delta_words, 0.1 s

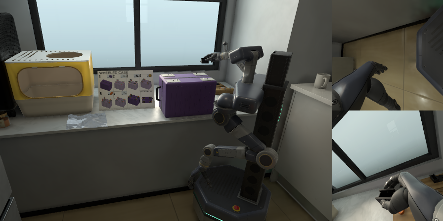R 347 386 1938, -91 40 -3, -4 -2 100, 27, tips 15 25 124, 24 67 125, 6 67 125, -10 42 56, -22 41 51. L 239 964 1051, 24 86 -45, 79 -44 -43, 96, tips 15 12 123, 21 -106 124, 4 -106 125, -13 -107 122, -28 -104 102. Base. Camera 1392, 1 41 91, 100 -3 0

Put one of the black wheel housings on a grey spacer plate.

R left 10 up 13 near 53 ccw 15 close 15t503528491i498485496m499487495r500500500l500500500 L right 0 tipaway 0 B500500500
